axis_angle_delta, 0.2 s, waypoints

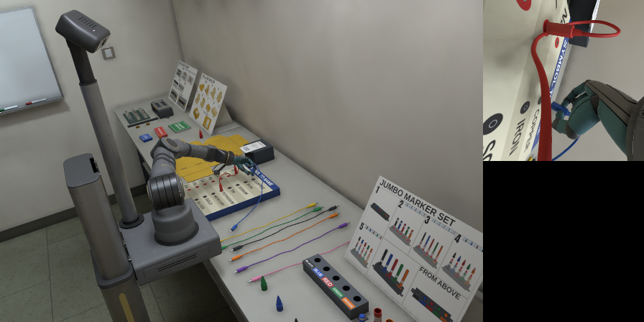R 510 357 78, 41 -70 -59, 86 50 0, 2, tips 15 28 90, 16 47 91, 6 38 52. Base. Camera -114 -1189 981, 31 84 -45, 90 -41 -14

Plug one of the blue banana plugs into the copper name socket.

position: -0.1 0.0 0.5; rotation: -0.35 -0.83 -0.43 0.1; gripper: 0.0; thumb: 0.2 0.7 -0.3; index: 0.1 -0.6 -0.3; middle: 0.0 0.0 0.0
base: 0.0 0.0 0.0
